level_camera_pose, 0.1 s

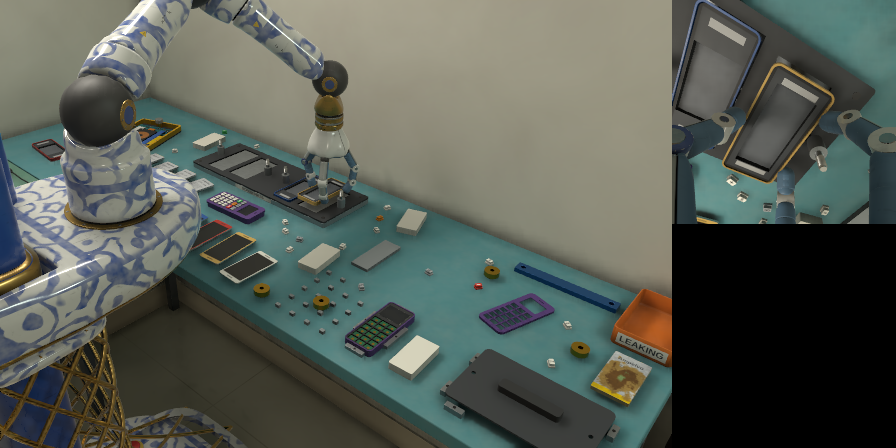R -3 670 1278, 0 100 0, 75 0 -66, 71, tips 0 -46 147, 35 23 146, -36 23 146. Base. Camera 1516, 1 51 86, 100 -2 0
R499668570500600500575500434071t500500500i500500500m500500500 B500500500

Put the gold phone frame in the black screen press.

R500669570500600500576500435056t500506500i499497500m501497500
